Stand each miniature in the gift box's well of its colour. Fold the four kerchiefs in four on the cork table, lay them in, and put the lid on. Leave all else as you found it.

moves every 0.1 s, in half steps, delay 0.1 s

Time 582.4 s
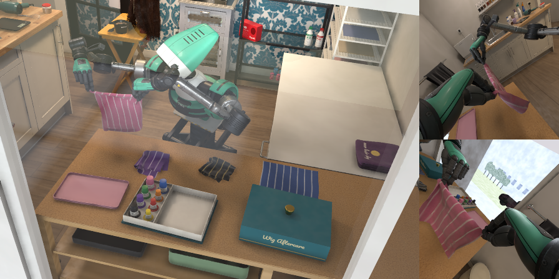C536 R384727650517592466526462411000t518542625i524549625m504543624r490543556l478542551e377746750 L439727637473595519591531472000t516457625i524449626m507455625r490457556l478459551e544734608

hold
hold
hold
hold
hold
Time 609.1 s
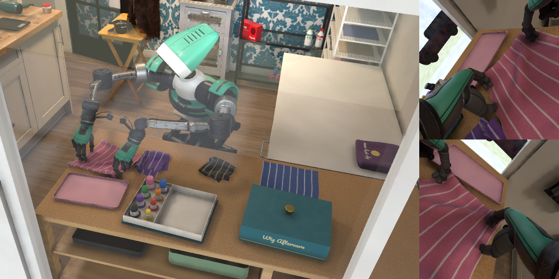C536 R382792615503600503469504405050t515514624i524580626m507579625r490540566l479539560e382754722 L425792593502600503565496576039t515481624i524426626m506426625r490460566l479461559e527740607

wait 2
R501500504t500506500i500494500m500495500 L501500502t500495500i500506500m500505500
R502500506t500511500i500489500m500489500 L501500504t500490500m500510500
R504500507t500512500i500487500m500488500 L504500505t500495500i500506500m500505500
R504500507t500501500i500498500m500499500 Lt500496500i500506500m500505500
R504500507t500505499i500496499m500498499r500500499l500500499 L503500503t500501500i500502500m500501500
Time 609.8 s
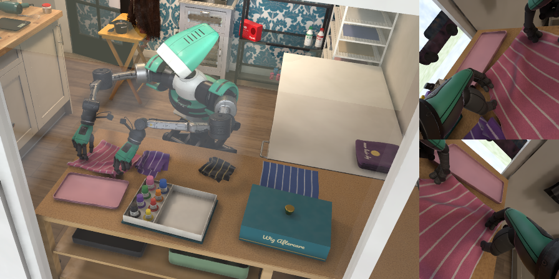C536 R382793616503600503469504405031t515524624i524571626m507570625r490540566l479539560e381754723 L425792594502600503565496576026t515473624i524431626m506433625r490460566l479461559e527740607

R504502507t501510497i499493498m500495498r500500497l500500497 L503500503t500495499i499504499m500504499r500500499
R504502507t501514497i499491498m499492498l501500497 L504502505t500499500i500503499m500502500
R504500507r500500497 L504500505t500498500m500501500
R504498507i500497500r500500497l501501498 L504500505t500495499i500504499m500503499r500500498l500500499
R504498505t500503500i500497500m500498500l501500498 L504500505t500499500i500499500m500501500r500500501l500500501
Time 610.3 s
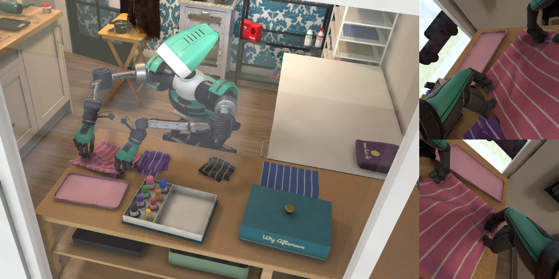C536 R383793618503600503469504405011t516536622i523562624m506563623r490540563l479539557e381754724 L426792595502600503565496576021t515471624i524436625m506436625r490460566l479461559e528740607

Rm500498500r500500497l500500498 Lt500496499i499501500m500503499r500500499l501500500
R501500502t500502500i500497500m500497501l500500498 Lt501492498i499504499m500504499r500500497l501500497
Rt500500501i500499500r500501497l500500498 Lr500500497l501500497
Rt499498501m500500501l500501498 Lr500500497
Rt499497501 Lt499500500r500500497l500500498
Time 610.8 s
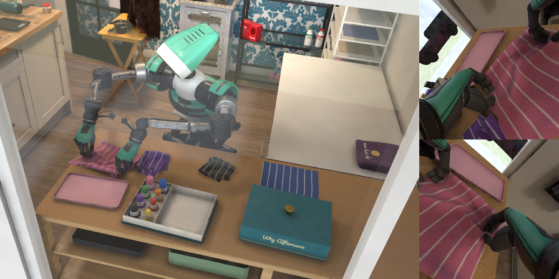C536 R384793619503600503469504405005t516539622i523559624m506560624r490540559l479540553e381754725 L426792595502600503565496576007t516463622i523440624m506440624r490460563l479461557e528740607

Rt499497501i500500501r500501500l500501500 Lt499503501i500499501m500499501l500500498
Rt500497501i501501501r500501502l500500502 Lt499504502r500499498l500499498
Rt500497501r500500503l500499503 Lt500504502
Rr500500503 Li501500500r500499501l500499500
Rr500500503l501499502 Ll500500502
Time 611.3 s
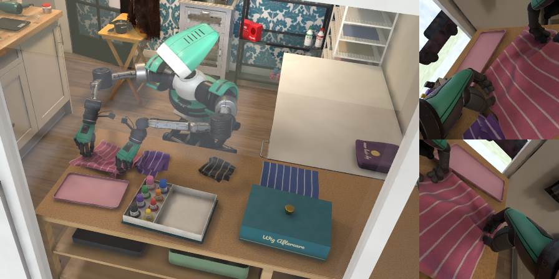C536 R384793619503600503469504405010t515535623i524559625m506561624r490541560l478540554e381754725 L426792595502600503565496576010t515465624i523439625m506440625r490459560l479460554e528740607

Rm501501501l501500502 Lr500500502
Rt500499501r500499502 Lr500500502l500501502
Rl500500502 L500498500500502500500t500501500i500499501
Rt500499500r500500502 L500496500500504500500t500506500i500494501m500494501r500500502l500500501
Rm500500501 L499494498t500513500i500488501m500487501l500500502
L495494495t500514500i500486500m500485500r499500502l501501502
